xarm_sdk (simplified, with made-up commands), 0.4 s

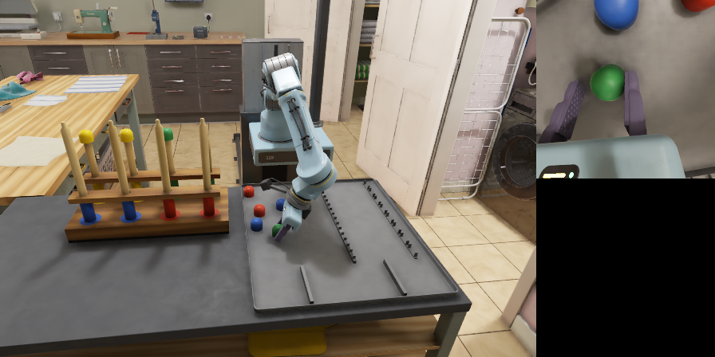R 678 -82 884, -10 -43 -90, -97 22 0, 47. Base. Camera 1456 -221 1478, -86 11 -49, 12 99 1
arm.set_servo_cartesian([677.7, -82.3, 883.6, -179.8, -26.2, -103.0])
arm.set_gripper_position(550)
base.move(0.0, 0.0, 0.0)

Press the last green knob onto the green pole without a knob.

arm.set_servo_cartesian([677.8, -82.3, 883.7, -179.9, -25.7, -102.9])
arm.set_gripper_position(0)
